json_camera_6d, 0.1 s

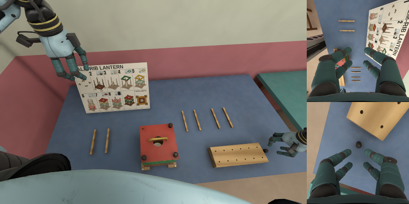R 635 229 630, 0 55 83, -58 -68 45, 28, tips 19 -22 131, 19 22 131, -19 22 131, -19 -22 131. L -248 -100 408, 0 55 83, -9 -83 55, 28, tips 19 22 131, 19 -22 131, -19 -22 131, -19 21 131. Base. Camera 720, 0 -55 -84
{"right": {"position": [0.635, 0.229, 0.630], "rotation": [-0.815, 0.485, -0.317, -0.580, -0.679, 0.450], "gripper": 0.028, "thumb": [0.019, -0.022, 0.131], "index": [0.019, 0.022, 0.131], "middle": [-0.019, 0.022, 0.131], "ring": [-0.019, -0.022, 0.131]}, "left": {"position": [-0.248, -0.100, 0.408], "rotation": [-0.996, 0.078, -0.051, -0.093, -0.831, 0.548], "gripper": 0.028, "thumb": [0.019, 0.022, 0.131], "index": [0.019, -0.022, 0.131], "middle": [-0.019, -0.022, 0.131], "ring": [-0.019, 0.021, 0.131]}, "base": [0.000, 0.000, 0.000]}

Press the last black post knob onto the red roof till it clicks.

{"right": {"position": [0.632, 0.243, 0.655], "rotation": [-0.815, 0.485, -0.318, -0.580, -0.679, 0.450], "gripper": 0.028, "thumb": [0.019, -0.023, 0.131], "index": [0.019, 0.022, 0.131], "middle": [-0.019, 0.022, 0.131], "ring": [-0.019, -0.022, 0.130]}, "left": {"position": [-0.248, -0.100, 0.408], "rotation": [-0.996, 0.078, -0.051, -0.093, -0.831, 0.548], "gripper": 0.028, "thumb": [0.019, 0.022, 0.131], "index": [0.019, -0.023, 0.131], "middle": [-0.019, -0.022, 0.131], "ring": [-0.019, 0.021, 0.130]}, "base": [0.000, 0.000, 0.000]}
